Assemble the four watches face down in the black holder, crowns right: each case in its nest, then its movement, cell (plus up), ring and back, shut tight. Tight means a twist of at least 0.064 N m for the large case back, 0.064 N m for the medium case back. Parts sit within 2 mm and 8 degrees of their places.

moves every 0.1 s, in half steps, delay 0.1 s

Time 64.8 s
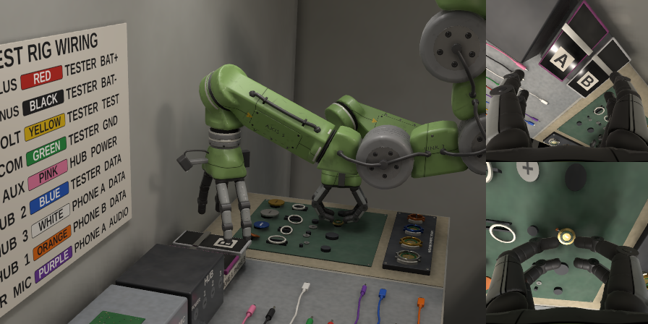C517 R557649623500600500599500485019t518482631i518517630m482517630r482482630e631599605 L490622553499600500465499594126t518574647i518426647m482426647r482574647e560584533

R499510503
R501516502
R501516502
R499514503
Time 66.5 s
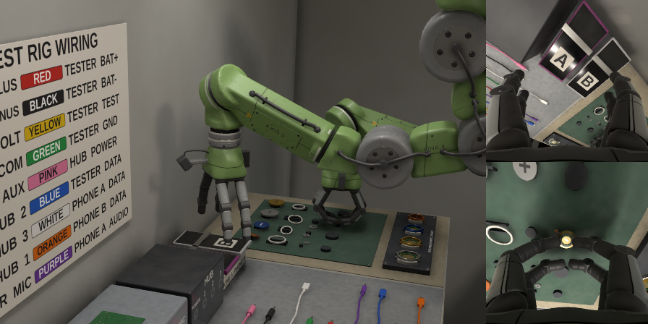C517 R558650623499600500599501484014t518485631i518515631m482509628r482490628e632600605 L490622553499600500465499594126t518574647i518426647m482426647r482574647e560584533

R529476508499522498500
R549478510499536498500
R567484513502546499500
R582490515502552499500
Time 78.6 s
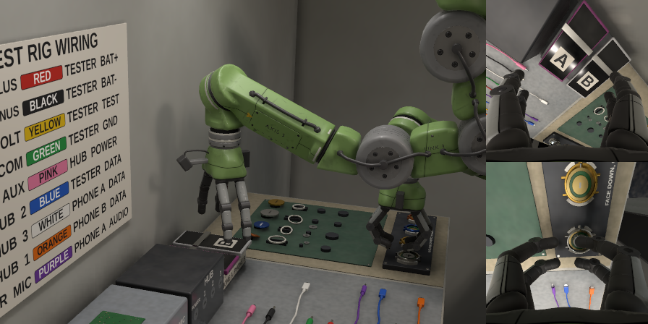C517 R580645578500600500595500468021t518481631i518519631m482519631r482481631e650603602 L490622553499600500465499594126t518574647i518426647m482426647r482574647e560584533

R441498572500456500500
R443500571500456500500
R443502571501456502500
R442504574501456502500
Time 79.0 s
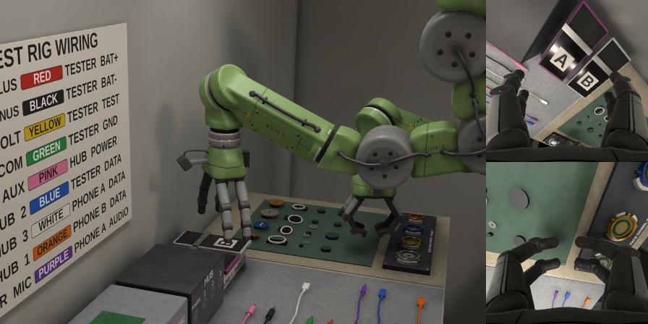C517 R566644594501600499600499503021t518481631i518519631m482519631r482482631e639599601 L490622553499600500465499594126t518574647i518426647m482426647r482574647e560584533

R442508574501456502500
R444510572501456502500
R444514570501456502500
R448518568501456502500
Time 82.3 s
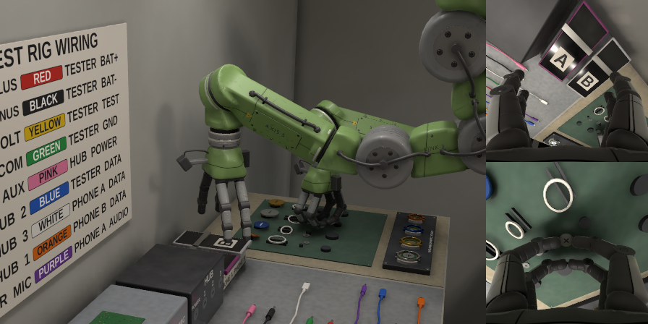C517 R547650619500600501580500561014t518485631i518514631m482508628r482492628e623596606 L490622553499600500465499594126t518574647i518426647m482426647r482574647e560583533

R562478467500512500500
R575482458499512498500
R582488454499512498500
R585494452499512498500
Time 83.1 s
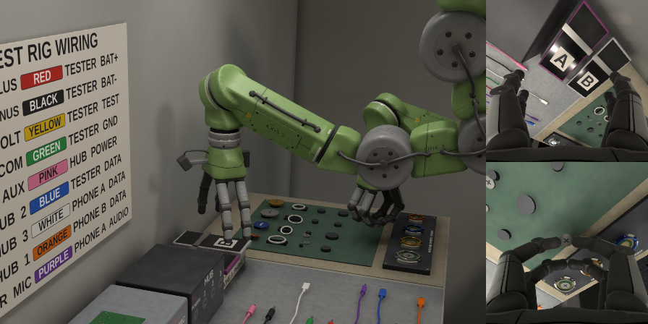C517 R579643600499600501589501546014t518485631i518514631m482508628r482492628e657597601 L490622553499600500465499594126t518574647i518426647m482426647r482574647e560583533

R572516460497512499500
R560520468497510499500
R541522479499508498500
R523522488499506498500
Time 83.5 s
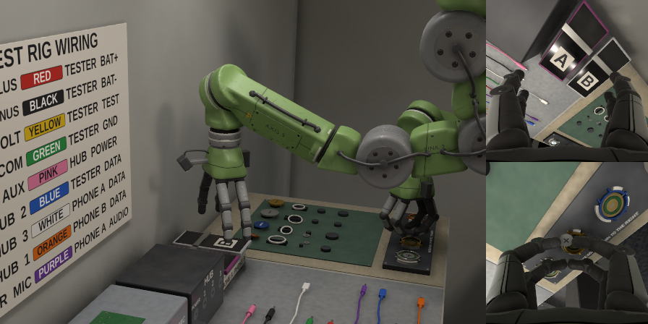C517 R593646592499600500592501538014t518485631i518514631m482508628r482492628e669598605 L490622553499600500465499594126t518574647i518426647m482426647r482574647e560583533

R510516496
hold
hold
hold
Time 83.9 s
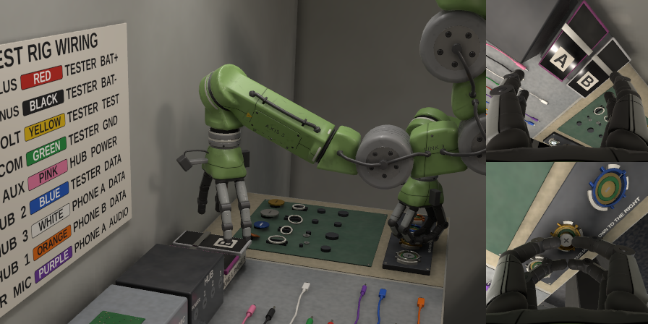C517 R595648591499600500593501536014t518485631i518514631m482508628r482492628e670598605 L490622553499600500465499594126t518574647i518426647m482426647r482574647e560584533

R501504502
R501506502
hold
R499506503
hold
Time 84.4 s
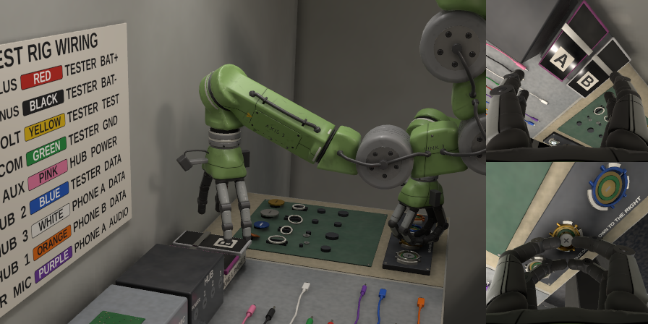C517 R595649591499600500593501536014t518485631i518514631m482508628r482492628e670598605 L490622553499600500465499594126t518574647i518426647m482426647r482574647e560584533

hold
hold
R499504503t500502499i500497498
Rt500499500i500499500
Ri500501500m500501500r500499500
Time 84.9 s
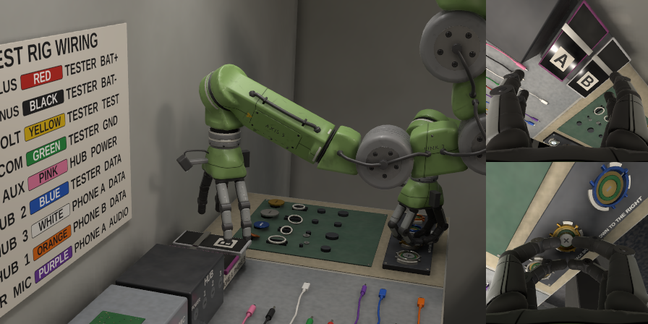C517 R595649591499600500593501536014t518485631i518514631m482508628r482492628e670598605 L490622553499600500465499594126t518574647i518426647m482426647r482574647e560584533

Rt500498500i500502500m500502500r500498500
R501498502t500497500i500504500m500506501r500494501
R501492502t500498500i500503500m500507502r500492502
R499494503m500507502r500493502
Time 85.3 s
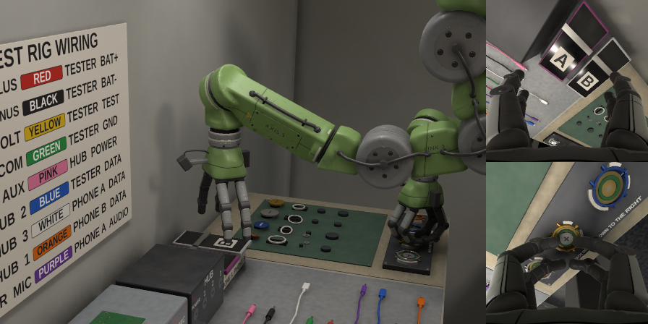C517 R595648591499600500593501536019t518482631i518517631m482513629r482488629e670598605 L490622553499600500465499594126t518574647i518426647m482426647r482574647e560584533

Rt500501500
Rr500497501
hold
R498502504500502500500t500502499i500499499r500500501
R487494506500508500500i500498499m500499500r500501500
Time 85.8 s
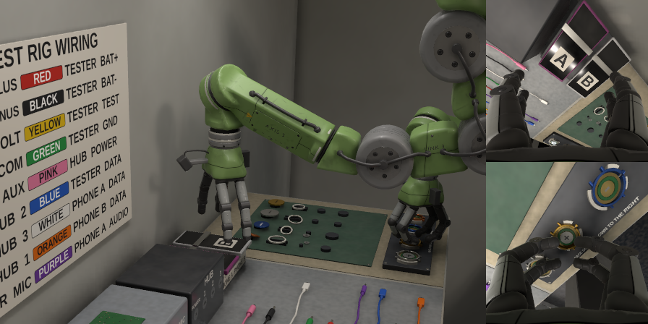C517 R595648591499600500593501536019t518483631i518518631m482517630r482483631e670598605 L490622553499600500465499594126t518574647i518426647m482426647r482574647e560584533

R472484508498518501500t500501500i500498500
R449482513497532502500
R430486520495542503500
R411490524496550505500
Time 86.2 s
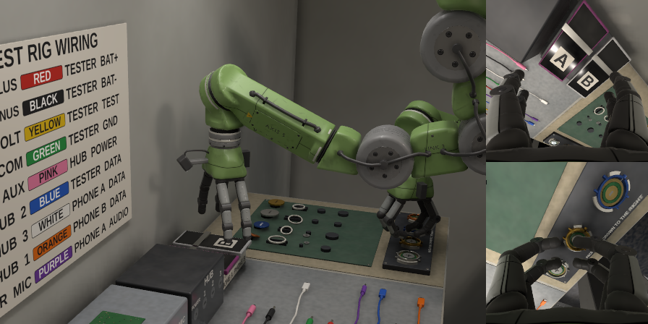C517 R585644593498600498599502516016t518484631i518516631m482516630r482484631e661599603 L490622553499600500465499594126t518574647i518426647m482426647r482574647e560584533

R401494526495556503500
R396498529495558503500
R395500532493558504500
R396504534493556504500
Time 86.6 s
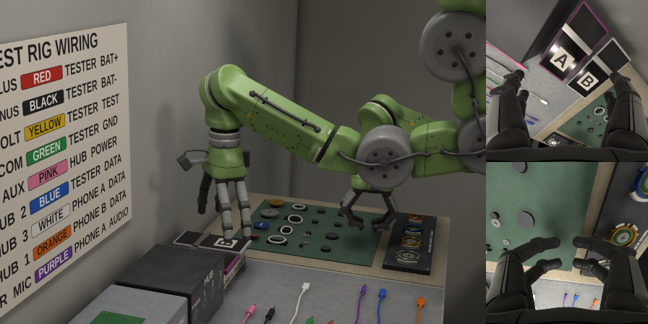C517 R564643599495600496596504474016t518484631i518516631m482516630r482484631e641602601 L490622553499600500465499594126t518574647i518426647m482426647r482574647e560584533

R396508534493556504500
R401512533493558504500
R406516530492556503500
R422520527492550503500
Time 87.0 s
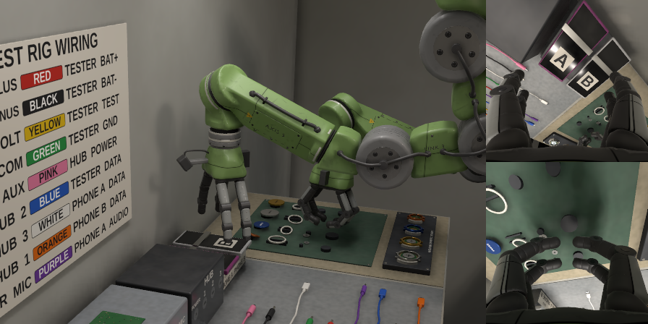C517 R542645605492599493578502437016t518484631i518516631m482516630r482484631e622603604 L490622553499600500465499594126t518574647i518426647m482426647r482574647e560584533

R443524521492544503500
R468524513495530503500
R485522507497518502500
hold
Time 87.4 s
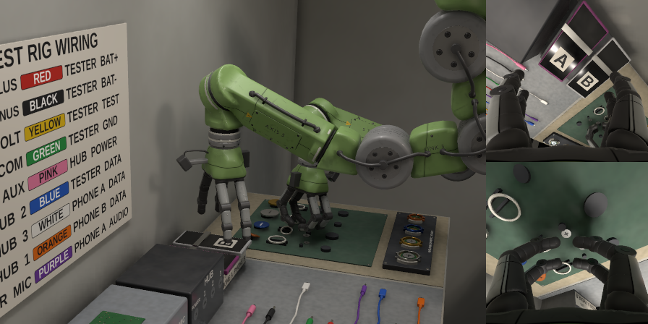C517 R534649608489599492561500420016t518484631i518516631m482516630r482484631e615603605 L490622554499600500465499594126t518574647i518426647m482426647r482574647e560584533

R499506503
hold
hold
R499516503
R501526502
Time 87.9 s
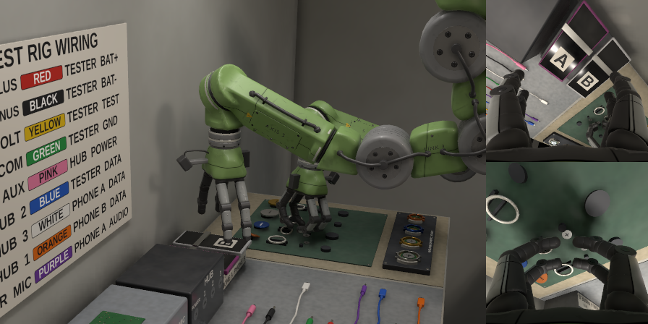C517 R534650608489599492560500420016t518484631i518516631m482516630r482484631e615604605 L490622553499600500465499594126t518574647i518426647m482426647r482574647e560584533

R501524502
R501516502
hold
hold
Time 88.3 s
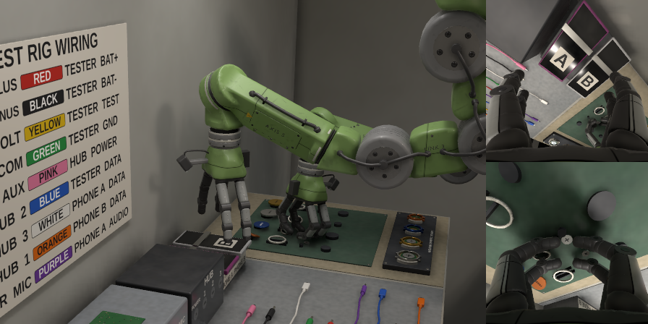C517 R534654608489599492560500420016t518484631i518516631m482516630r482484631e616605605 L490622553499600500465499594126t518574647i518426647m482426647r482574647e560584533

hold
Rt500504500i500495500m500496501r500505500
hold
Rt500504500i500495500m500495500r500505500
Rt500499500i500499500m500499500r500501500
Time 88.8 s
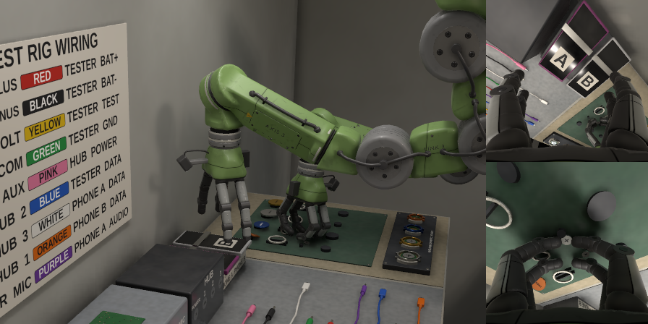C517 R534654608489599492560500420010t518486631i518513631m482514631r482487631e616605605 L490622553499600500465499594126t518574647i518426647m482426647r482574647e560584533

R499504503t500501498i500496497m500497498r500502498
Rt500503497i500494496m500496497r500504497
R499500503
R499492503t500504498m500497498
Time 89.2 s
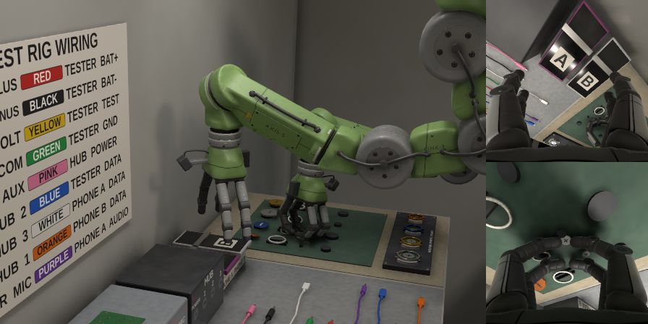C517 R534653608489599492560500420010t518486630i518512631m482509628r482491628e616605605 L490622553499600500465499594126t518574647i518426647m482426647r482574647e560584533

R504482502m500498500
R514474503r500501500
R533472503
R555472506
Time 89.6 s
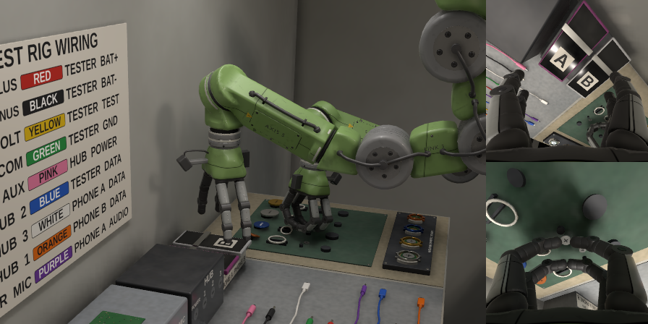C517 R537648608489599492560500420010t518486631i518512631m482507628r482492628e619604605 L490622553499600500465499594126t518574647i518426647m482426647r482574647e560583533

R577476507
R597482508
R607490509
R607494509
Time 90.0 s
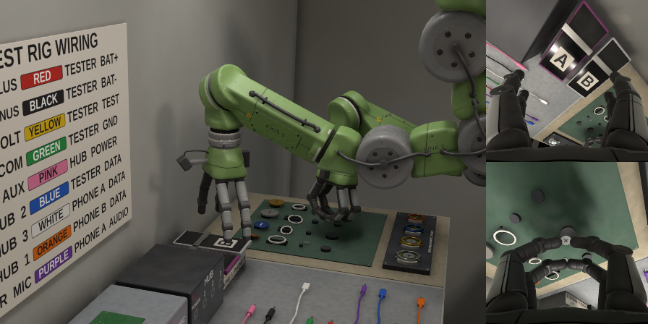C517 R556643609488599492560501420010t518486631i518512631m482507629r482492628e635606603 L490622553499600500465499594126t518574647i518426647m482426647r482574647e560583533

R607498509
R609504508
R607508509
R604512509
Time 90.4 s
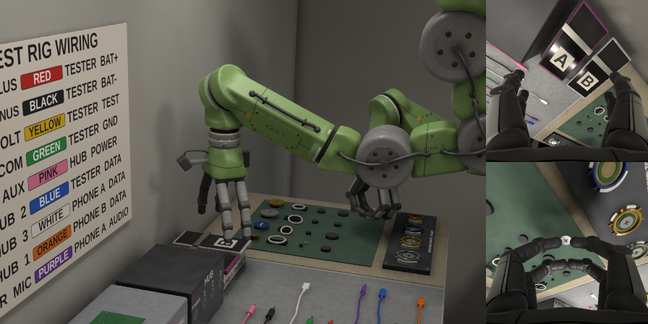C517 R575643610488599491560500420010t518486631i518512631m482507629r482492628e651605600 L490622553499600500465499594126t518574647i518426647m482426647r482574647e560583533

R592516509
R575520508
R553520505
R530518503
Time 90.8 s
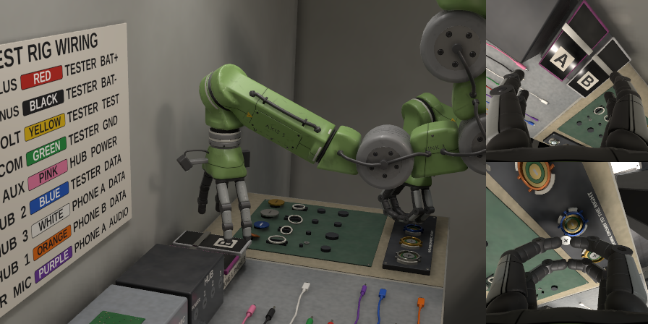C517 R594646611488599491560500420010t518486631i518512631m482507629r482492628e672603593 L490622553499600500465499594126t518574647i518426647m482426647r482574647e560583533

R514514503
R505510504
hold
hold
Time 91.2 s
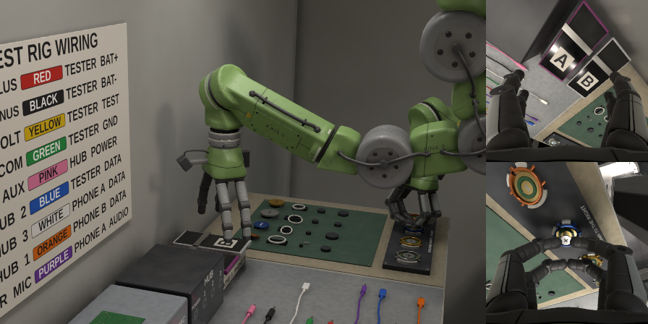C517 R596647611489599492560500420010t518486631i518512631m482507629r482492628e673603592 L490622553499600500465499594126t518574647i518426647m482426647r482574647e560584533

hold
R499504503
R501508502
R501510502
R499508503
hold
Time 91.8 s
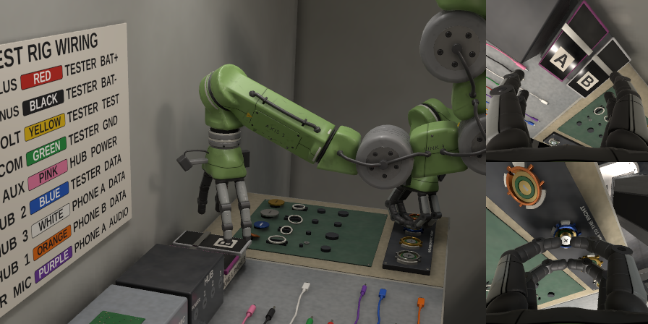C517 R596648611489599492560500420010t518486631i518512631m482507629r482492628e674603592 L490622553499600500465499594126t518574647i518426647m482426647r482574647e560584533

hold
R502504503
hold
Ri500496498
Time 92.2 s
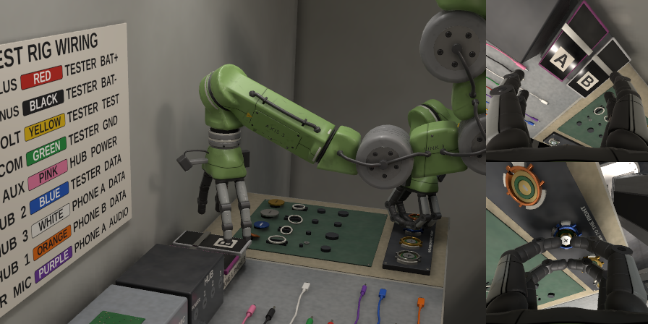C517 R596648611489599492560500420010t518486631i518512631m482507629r482492628e674603592 L490622553499600500465499594126t518574647i518426647m482426647r482574647e560584533

R499504503t500501500i500499500
Rt500499500i500501500m500501500r500499500
R501504502t500498500m500502500r500498500
Rt500497500i500503500m500503500r500497500
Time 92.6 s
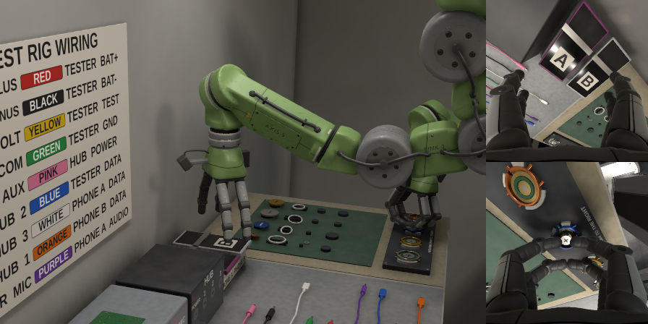C517 R596649611489599492560500420011t518485631i518513631m482508629r482492628e674603591 L490622553499600500465499594126t518574647i518426647m482426647r482574647e560584533

R500498504t500498500m500506501r500495501
R500492504m500506502r500495502
Rt500501500r500495502
Rm500503501
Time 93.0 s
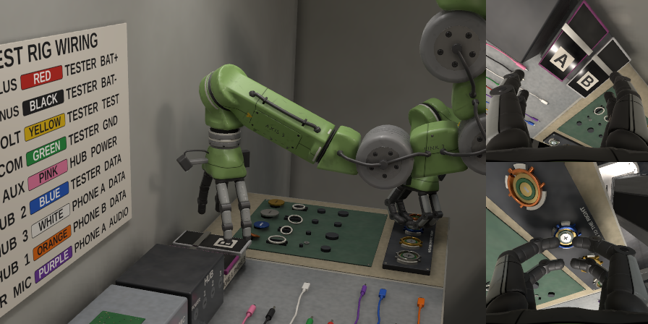C517 R597647611489599492560500420015t518484631i518515631m482514630r482487630e674603591 L490622553499600500465499594126t518574647i518426647m482426647r482574647e560584533

hold
hold
R486492500500498500500t500501500r500500501
R468484494500492500500
R447484490500484500500
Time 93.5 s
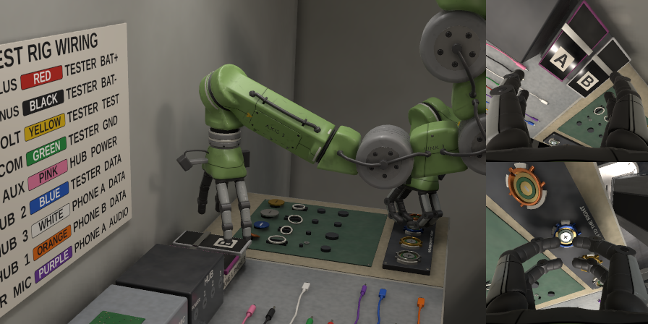C517 R595646611489599492561500421014t518485631i518515631m482515630r482485631e671603593 L490622553499600500465499594126t518574647i518426647m482426647r482574647e560584533

R429488485500478500500
R411490482500476500500
R399494478500474500500
R395498478500472500500
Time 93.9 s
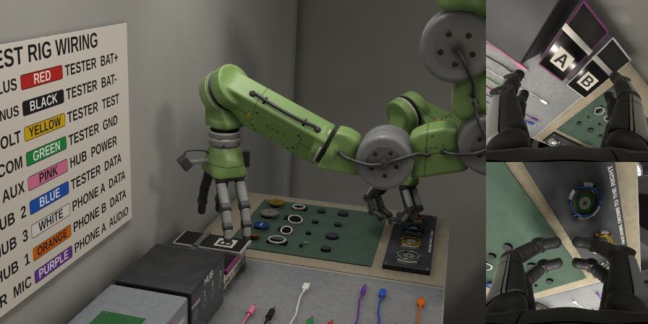C517 R579643607491599491573500431014t518485631i518515631m482515630r482485631e654604600 L490622554499600500465499594126t518574647i518426647m482426647r482574647e560584533

R394500476500472500500
R395504478498472501500
R396508477499472503500
R399514478499472503500
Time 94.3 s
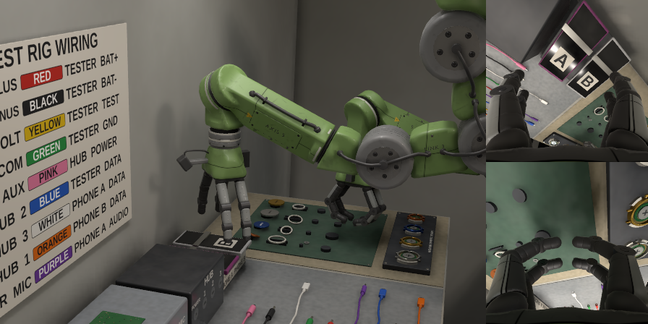C517 R556643601494599489585499448014t518485631i518515631m482515630r482485631e631603603 L490622553499600500465499594126t518574647i518426647m482426647r482574647e560584533

R406518481499474503500
R421522486498476504500
R442524489498480504500
R465524496499486503500
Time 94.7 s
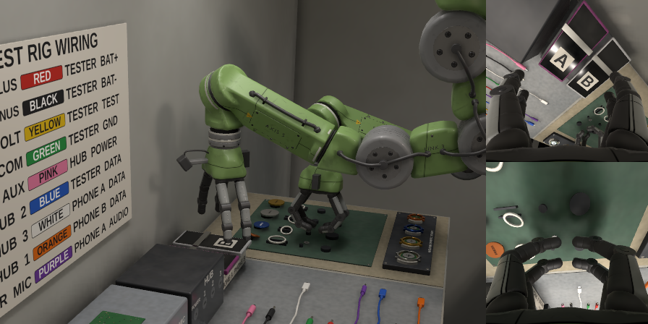C517 R538646597496599487594499465014t518485631i518515631m482515630r482485631e615601602 L490622553499600500465499594126t518574647i518426647m482426647r482574647e560584533

R484522501499492503500
R497514502498496501500
hold
hold
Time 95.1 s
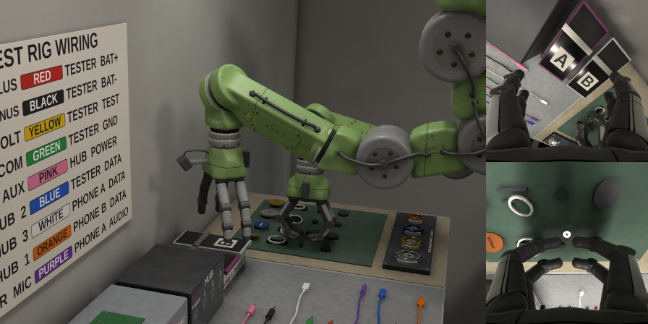C517 R535649596496599487596500470014t518485631i518515631m482515630r482485631e613601602 L490622553499600500465499594126t518574647i518426647m482426647r482574647e560584533

R499516503501500502500
R499526503
R501524502
R499514503
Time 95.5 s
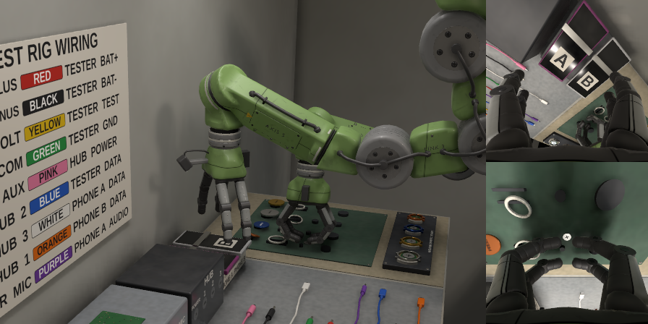C517 R535652596496599487596500470014t518485631i518515631m482515630r482485631e614602602 L490622553499600500465499594126t518574647i518426647m482426647r482574647e560584533

R499510503
hold
R501502502
hold
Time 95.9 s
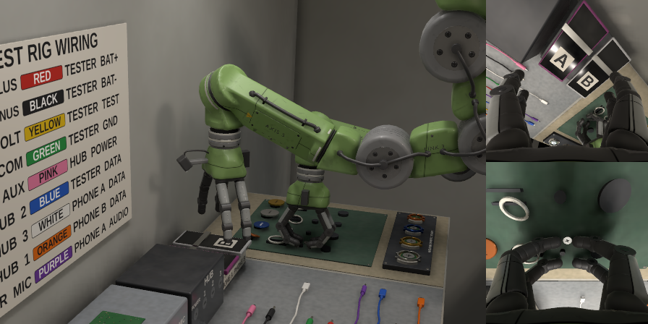C517 R535654596495599487596501470014t518485631i518515631m482515630r482485631e614602602 L490622553499600500465499594126t518574647i518426647m482426647r482574647e560584533

Rt500503500i500497500m500497500r500503500
Rt500505500i500495500m500495500r500505500
Ri500495500r500505500
Rt500504500i500495500m500495500r500506500
Rt500499499i500499499m500495500r500506499
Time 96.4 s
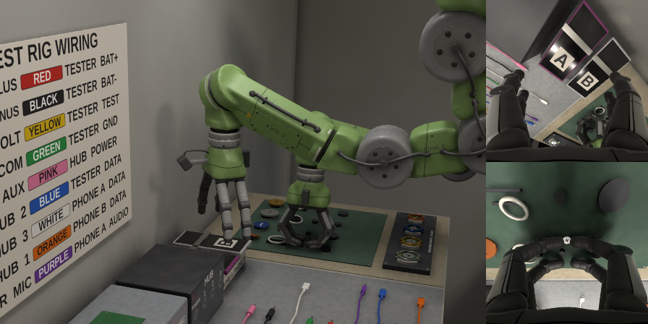C517 R535654596495599487596501470007t518489631i518512631m482511630r482489631e614602602 L490622553499600500465499594126t518574647i518426647m482426647r482574647e560584533

Rt500499499m500495500r500506499
Rm500495500r500504500
Rt500503499i500496498m500498498r500502498
Rt500505498i500493497m500496496r500504496
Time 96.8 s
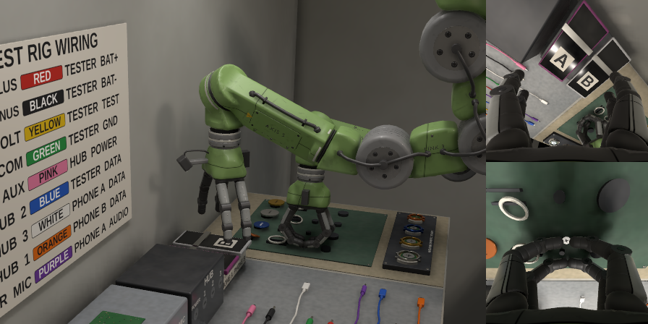C517 R535654596495599487596501470007t518488630i518511630m482507631r482494631e614602602 L490622553499600500465499594126t518574647i518426647m482426647r482574647e560584533

hold
Rm500496498
R499496503
R502488503
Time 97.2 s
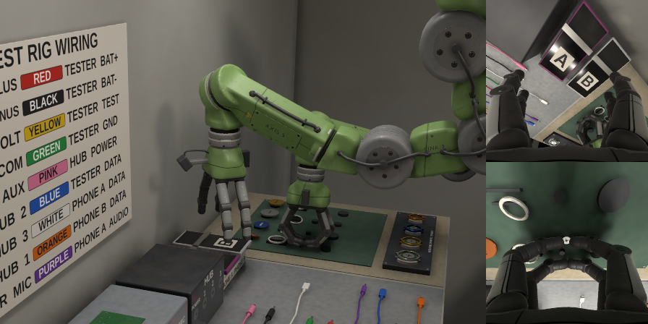C517 R535653596495599487596501470006t518489631i518511631m482507629r482494629e614602602 L490622553499600500465499594126t518574647i518426647m482426647r482574647e560584533

R510478508
R522474512
R543472523
R562476532
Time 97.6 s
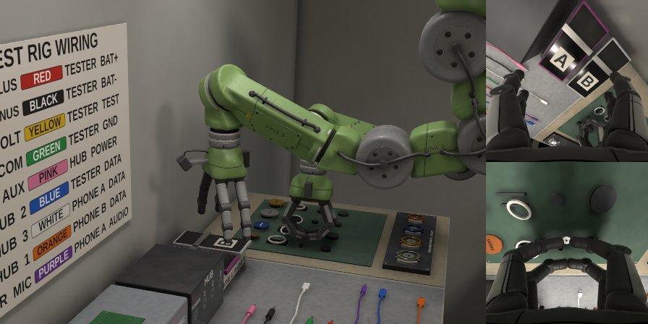C517 R538648597495599487595501470006t518489631i518511631m482507630r482494629e618602603 L490622553499600500465499594126t518574647i518426647m482426647r482574647e560583533

R582482541
R594486545
R600490548
R600494548
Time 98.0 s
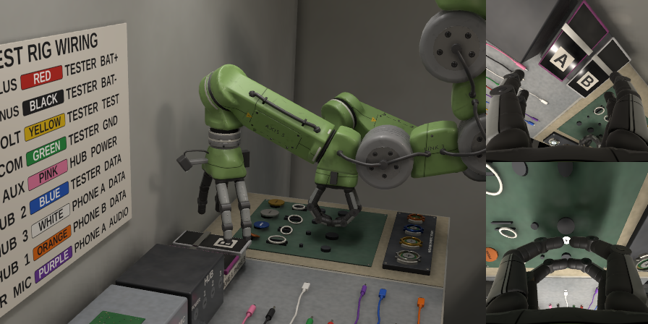C517 R556643606494599487595502470006t518489631i518511631m482507630r482494629e635602603 L490622554499600500465499594126t518574647i518426647m482426647r482574647e560583533

R600500548
R602502550
R603504549
R602506547
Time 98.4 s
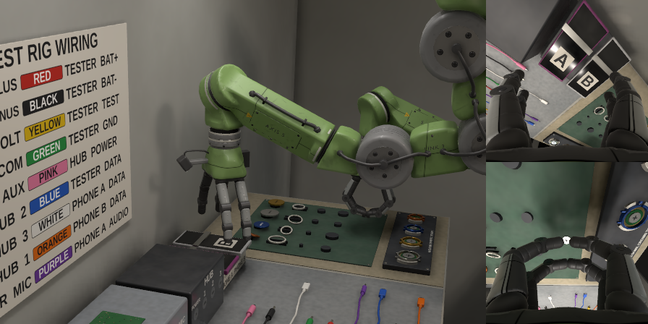C517 R577642616494599487595502470006t518489631i518511631m482507630r482494629e653601599 L490622553499600500465499594126t518574647i518426647m482426647r482574647e560583533

R599512547
R592514546501498497500
R578518539
R561518530
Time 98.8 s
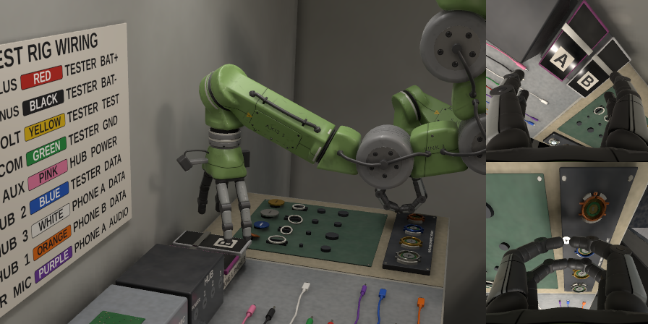C517 R597644625495599487596501471006t518489631i518511631m482507630r482494629e663598590 L490622553499600500465499594126t518574647i518426647m482426647r482574647e560583533

R539520521
R522518512
hold
R503506505
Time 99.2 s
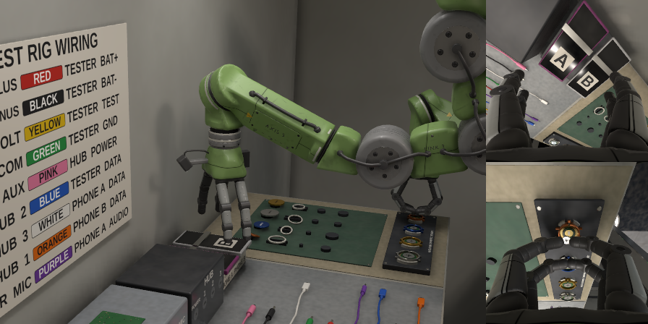C517 R604647628495599487596501471006t518489631i518511631m482507630r482494629e664597587 L490622553499600500465499594126t518574647i518426647m482426647r482574647e560584533

hold
hold
R501506502
R501508502
